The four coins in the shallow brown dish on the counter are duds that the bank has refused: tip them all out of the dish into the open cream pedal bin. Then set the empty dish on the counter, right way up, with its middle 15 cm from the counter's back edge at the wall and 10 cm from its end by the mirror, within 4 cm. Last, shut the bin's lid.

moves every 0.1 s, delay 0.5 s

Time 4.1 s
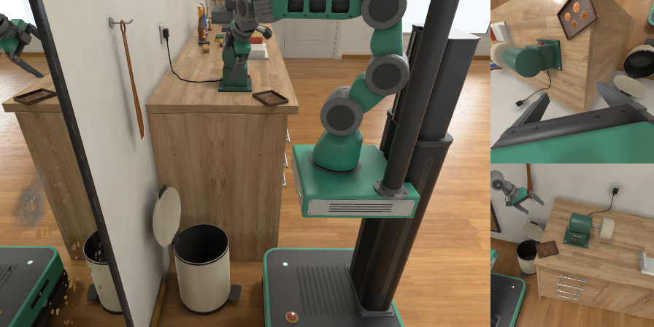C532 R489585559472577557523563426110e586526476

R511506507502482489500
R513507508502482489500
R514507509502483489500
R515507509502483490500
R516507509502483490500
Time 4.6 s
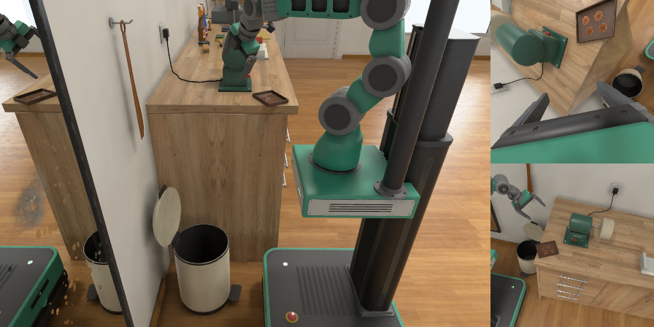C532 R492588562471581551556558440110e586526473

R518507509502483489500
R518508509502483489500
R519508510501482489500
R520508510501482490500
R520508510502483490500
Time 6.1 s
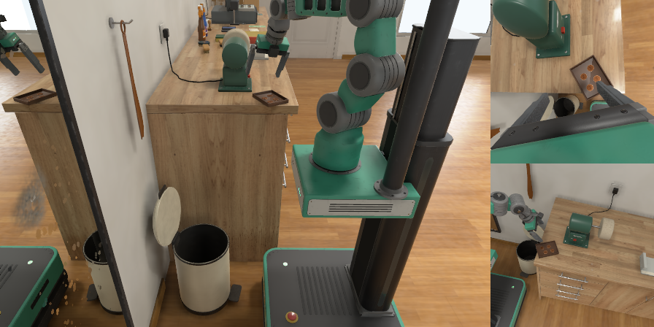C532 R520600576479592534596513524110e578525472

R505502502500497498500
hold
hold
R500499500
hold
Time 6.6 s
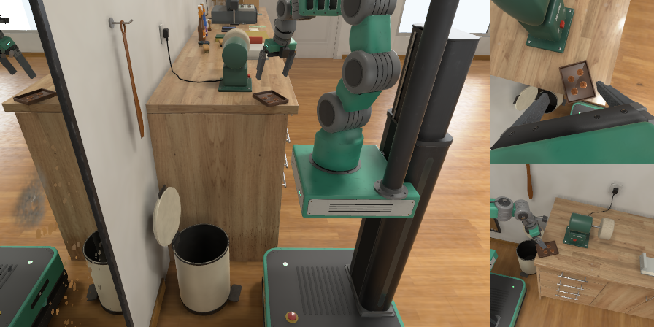C532 R529603580484594529589501546110e576524475

hold
R500501500
R500505501
R500510503
R500519506
R500527508
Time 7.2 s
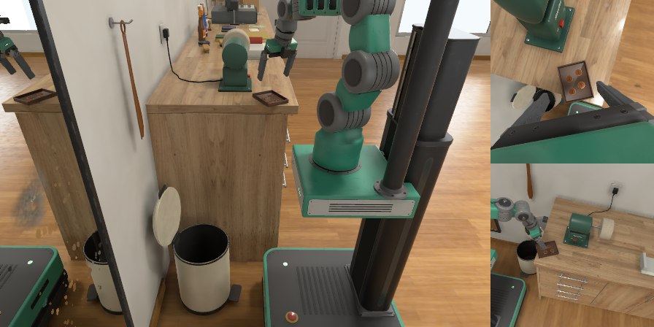C532 R530604580484594529588500547110e575524476

R500532508
R499533509
R498531509
R497527508501500500500
R497522507
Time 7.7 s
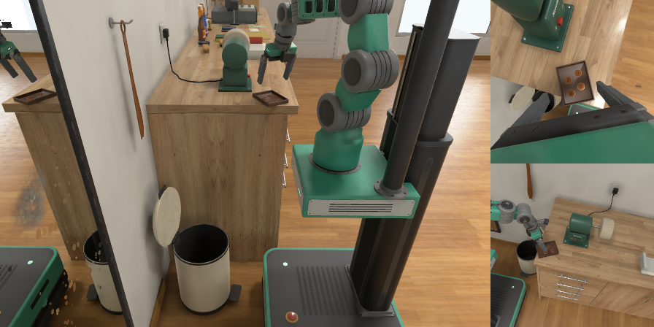C532 R530609582484594529588500547110e575524477

R497517505
R498511504
R498506502
hold
hold
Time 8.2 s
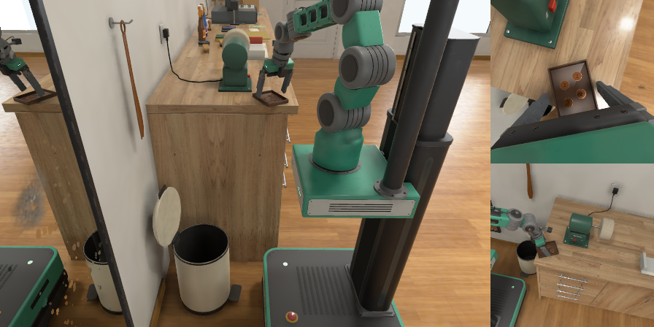C532 R529624586485594529588500547110e572526485

hold
R500500500500500500460
R500500500500500500460
R500500500500500500460
R500500500500499500460
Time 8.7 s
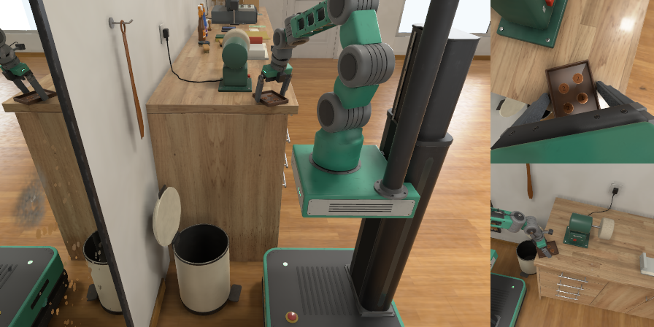C532 R528629588484594530588500547110e570527489

R500500500500499500460
R500500500500500500490
R500499500500500500490
R500496500500500500490
R500489499
R499481497
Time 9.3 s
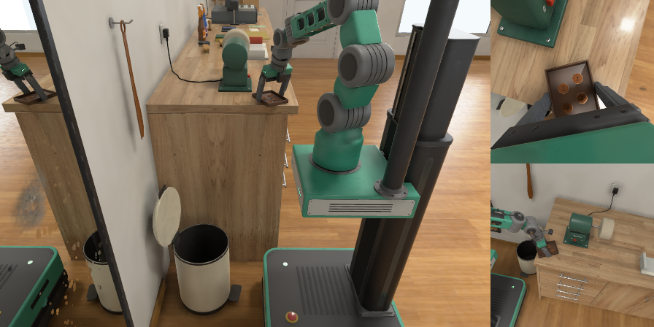C532 R528629588484594529588500548100e570527489

R498475494
R496471491
R496474490
R497480492
R498489494
R499495497
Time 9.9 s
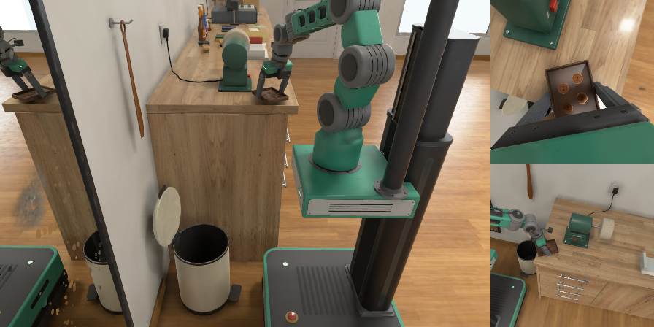C532 R528624587484594530588500548100e571526487

hold
hold
hold
R497499498500499500500
R493499496500497500500
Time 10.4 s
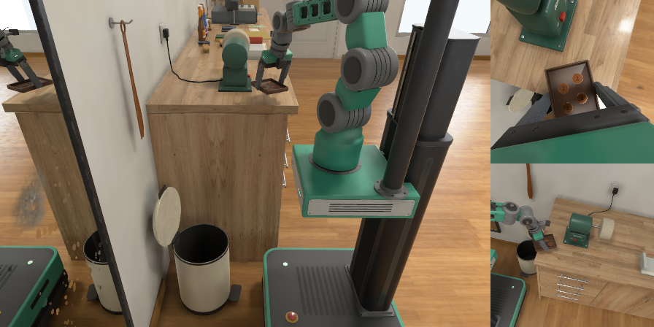C532 R526614583484594530588500548100e573525481

R488499492500494500500
R483500488500491500500
R476500483500488501500
R471500480499485501500
R467500476499482500500
R465500474500481500500
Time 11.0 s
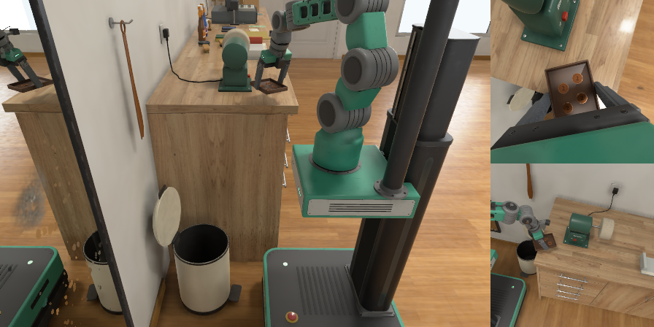C532 R525614582484594529587500549100e573525481

R464502471500480501500
R465504471500480501500
R466507471499480500500
R467509472499481500500
R467513473500480501500
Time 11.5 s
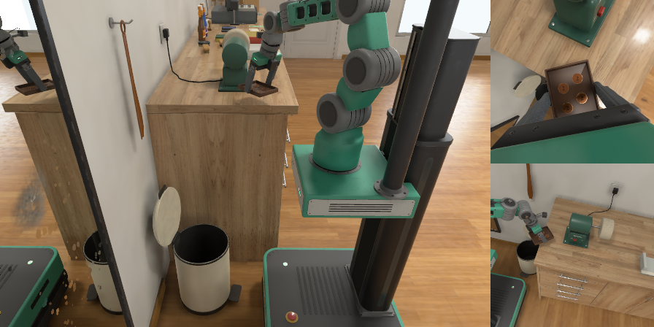C532 R513614574478594524574500567100e574525480

R467517474500480501500
R469522475500480501500
R470525477500480501500
R471528479500480501500
R472532481500481500500
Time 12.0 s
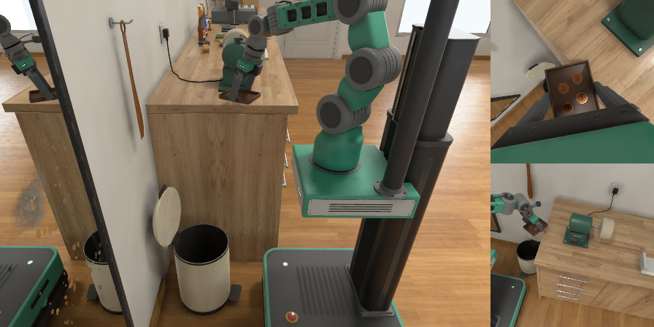C532 R495616559471595515547500588100e573525481

R474535483500481500500
R476537484500480501500
R477538485500480501500
R478540487500481501500
R480541487500481500500
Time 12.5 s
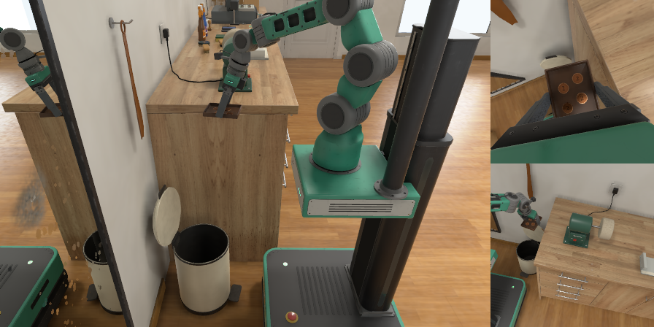C532 R479628547467594505513500599100e566527488

R481541488500481501500
R482542488500480501500
R483543489500480501500
R483544489500481500500
R484545489500481500500
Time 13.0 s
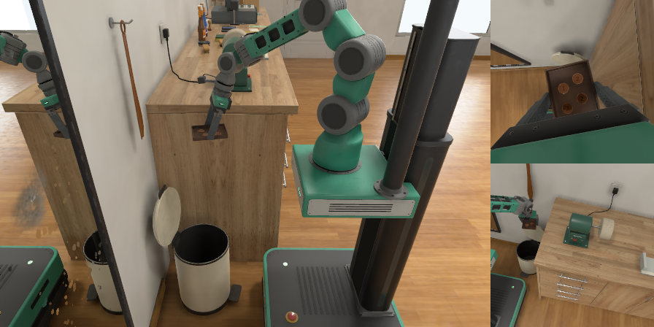C532 R467646539468594493479500598100e552533498

R485543489500482501500
R487539490500484501500
R490532492501487501500
R492527494501489501500
R494518496500493501500
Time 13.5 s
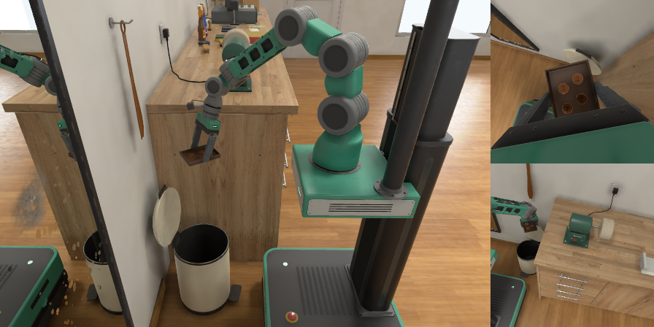C532 R458668532472594482447501585100e537545508

R496512497500496500500
R498505499500498500500
hold
hold
R501500500
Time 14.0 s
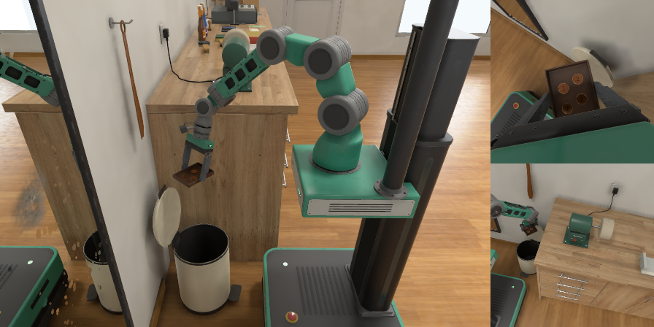C532 R451686528478594475426500567100e526559513

hold
hold
hold
hold
R500501500501498499500
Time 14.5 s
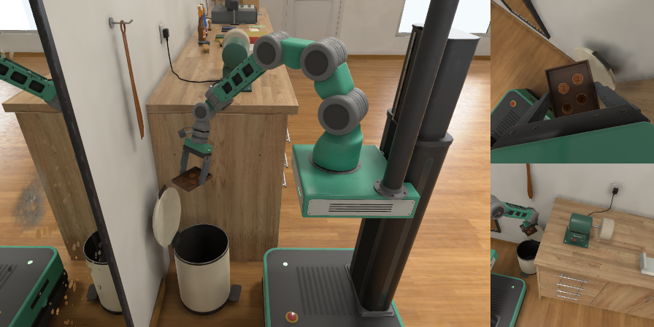C532 R450690527478594474423500564100e524562514

R500502500502496498500
R500505500504492497500
R500507500506489496500
R501509499508486496500
R501511499510484495500
R501511499511483495500
R500511500511483495500
R500511500511483496500
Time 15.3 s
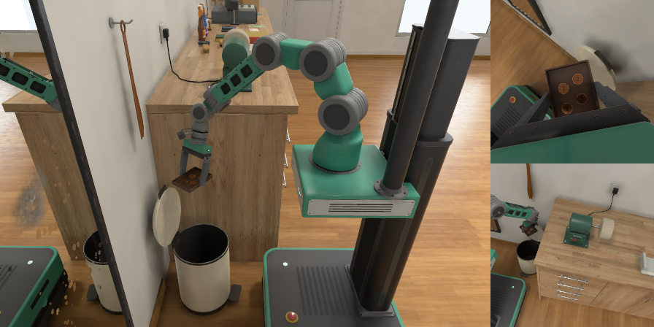C532 R450691527482595476420500560100e523563513

R500511500511483497500
R501512499511483498500
R500511499512483498500
R501511500512483499500
R500511500512483500500
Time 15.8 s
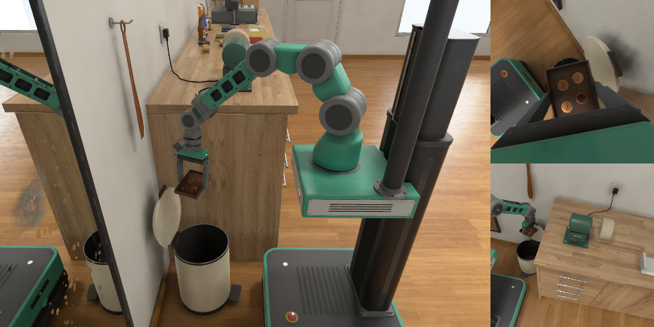C532 R451696526495599488407500536100e517566508

R501511499512484500500
R500511499513484501500
R500511500513484502500
R500511500513484502500
R500510500513484503500
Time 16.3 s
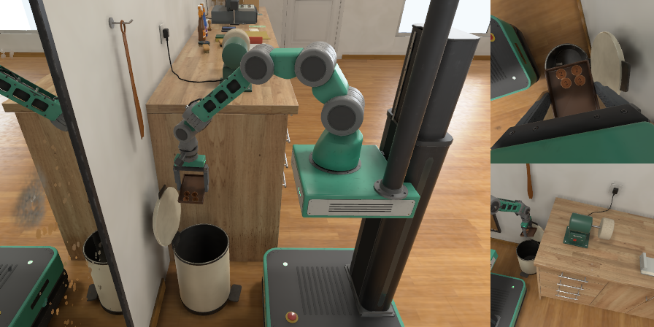C532 R451702526500600507400500506100e513569500

R500510499512484504500
R500510499512484505500
R500510500512484506500
R500510500513485507500
R500510499513485508500
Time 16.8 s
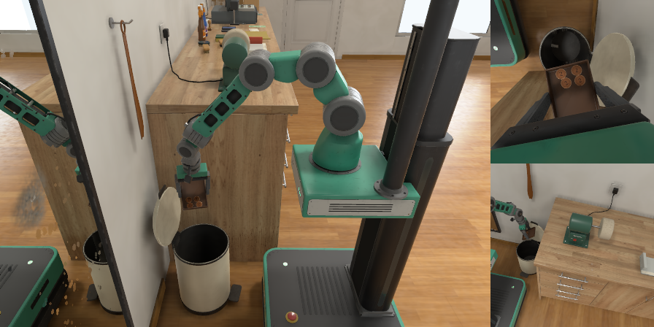C532 R451708526494596528403500477100e512571492

R500510499512485508500
R500510499512486509500
R500509500512487510500
R500509499512487511500e495525491
R500508500512488512500
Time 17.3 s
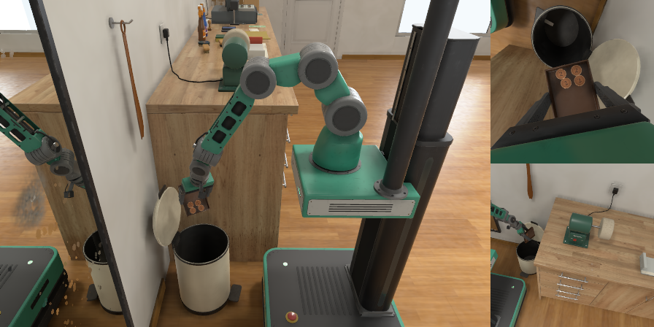C532 R451713526476587543413500451100e512575485

R500508500512488513500
R499506500512490514500
R500506500512491515500
R499505500512492516500
R500504500512493516500
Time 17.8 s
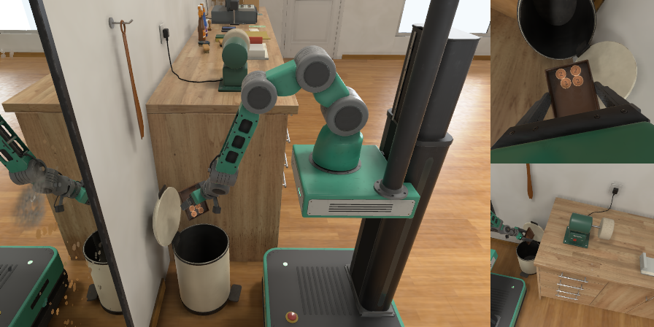C532 R450718526452571551427500432100e512584481

R500502499512495517500
R501502499511497517500
R501501500510498516500
R501500501509499514500
R501499501507500511500
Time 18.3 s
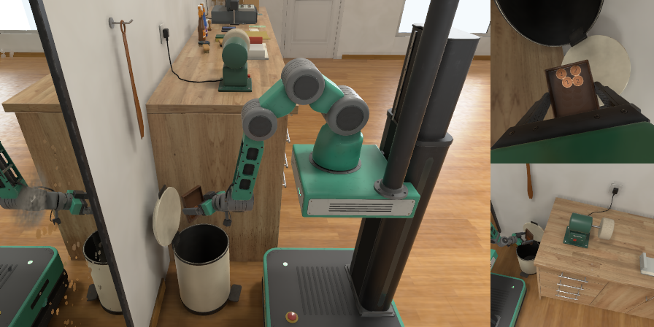C532 R450721526429546553440500420100e513605476

R501499500504500508500
hold
hold
hold
hold
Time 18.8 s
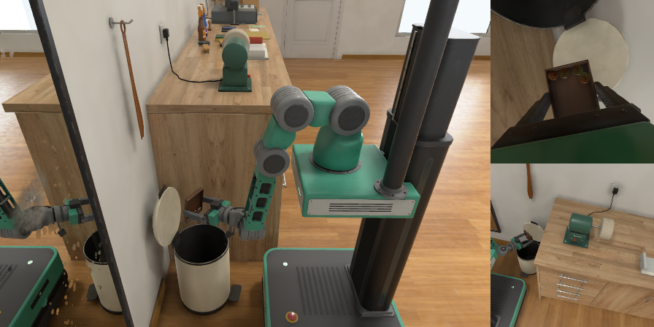C532 R450722526418516555445501417100e523633473

hold
R500497502499502501500
R498493503497503502500
R496486506494506504500
R495480509491509505500
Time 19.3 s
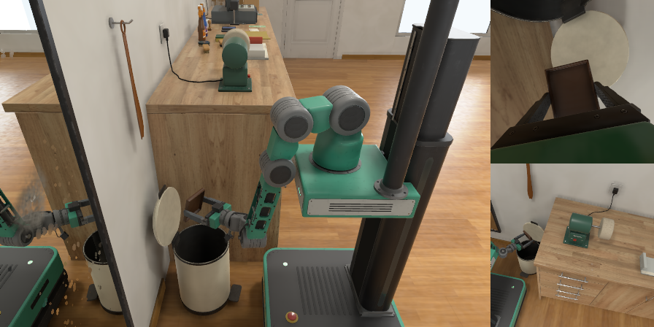C532 R450722526417508555445500417100e527640473

R494474511488511507500
R493471512486513508500
R493469512486514508500
R493467511486514508500
R494467511486514509500
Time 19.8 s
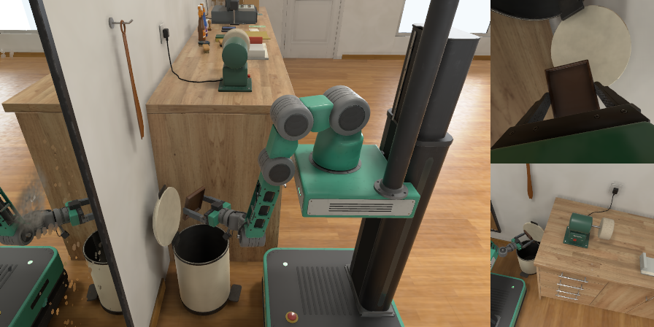C532 R449719527419508558442495419100e526637472

R494467511486514509500
R494466510486514508500
R494466509486514508500
R495466509486514507500
R495465509486514507500
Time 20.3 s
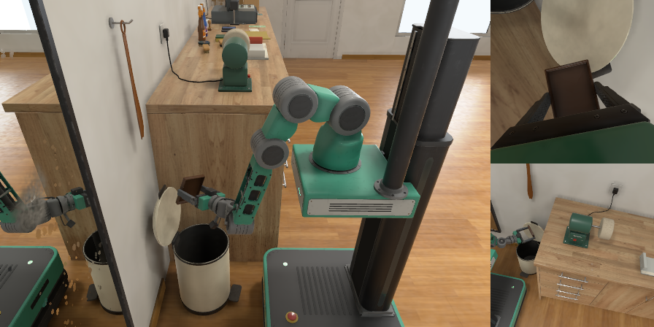C532 R446705533431514571429470437100e520620470

R495464509485514507500
R496465509485514507500e510462507
R496464509485514507500
R496463508485514507500
R497463508485514506500
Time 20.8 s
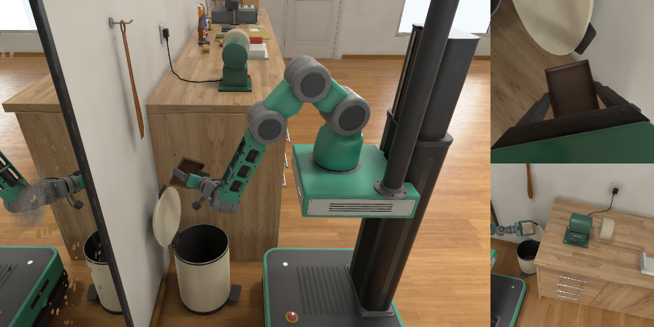C532 R443688538446524581423447465100e517599471

R497463508484513506500
R498463509484512506500
R498463509484512507500
R498463509484512507500
R498463509484512507500
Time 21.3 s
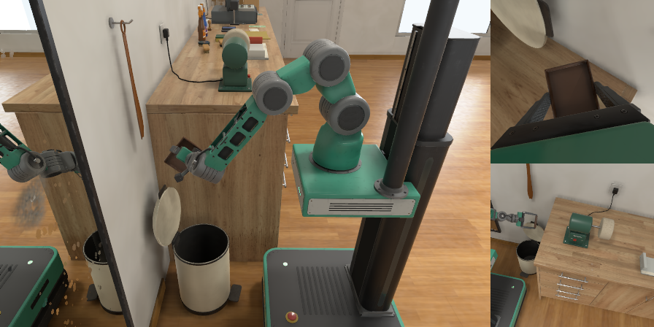C532 R441670542462539584426432499100e521579474

R499464510483512507500
R499465511483511508500
R499466513484511508500
R499467514484511508500
R498468516484510508500
